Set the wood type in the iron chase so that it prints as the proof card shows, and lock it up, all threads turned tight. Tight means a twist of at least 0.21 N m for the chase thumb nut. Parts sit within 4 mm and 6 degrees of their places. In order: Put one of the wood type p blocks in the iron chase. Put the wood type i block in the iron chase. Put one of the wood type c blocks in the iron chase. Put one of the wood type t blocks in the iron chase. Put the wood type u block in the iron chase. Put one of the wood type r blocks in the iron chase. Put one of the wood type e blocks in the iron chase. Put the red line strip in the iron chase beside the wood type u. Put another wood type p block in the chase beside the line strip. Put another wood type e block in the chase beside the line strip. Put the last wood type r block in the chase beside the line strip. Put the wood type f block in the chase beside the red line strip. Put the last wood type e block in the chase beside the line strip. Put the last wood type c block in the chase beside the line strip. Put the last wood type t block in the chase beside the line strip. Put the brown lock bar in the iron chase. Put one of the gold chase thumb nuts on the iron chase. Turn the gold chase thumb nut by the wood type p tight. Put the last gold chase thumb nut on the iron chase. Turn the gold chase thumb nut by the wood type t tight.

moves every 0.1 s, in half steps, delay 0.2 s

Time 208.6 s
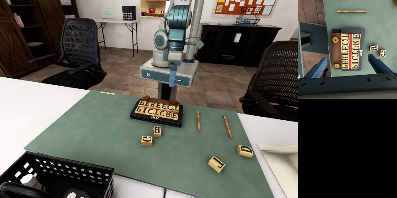C534 R524569382500600501488501401110e543455447

hold
hold
hold
hold
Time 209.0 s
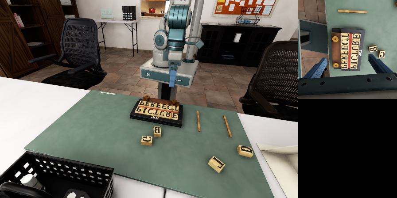C534 R524569382500600500489500401110e543455447

hold
hold
hold
hold
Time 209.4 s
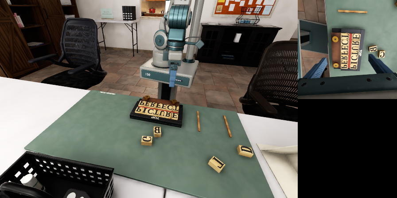C534 R524569382500600500489500401110e543455447

hold
hold
hold
hold
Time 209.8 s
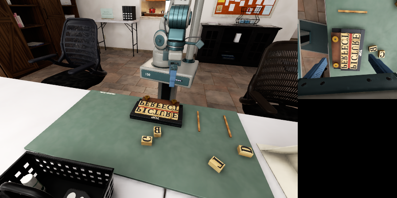C534 R524569382500600500489500401110e543455447

done
